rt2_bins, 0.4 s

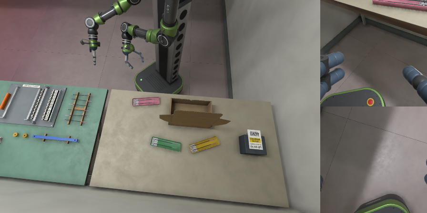R 458 -239 24, 44 -2 -90, -32 -94 -14, 126, tips 0 -75 146, 12 74 147, -12 74 147. L 248 68 72, 4 83 -56, 96 -20 -22, 74, tips 0 46 145, 12 -45 147, -12 -45 147. Base. Camera 547 710 995, -22 -28 -94, -77 64 -1

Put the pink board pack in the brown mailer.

0 127 128 102 128 128 128 0 128 128 128 128 128 128 128 128 128 127 128 102 128 128 128 105 128 128 128 128 128 128 128 128 128 128 128 128
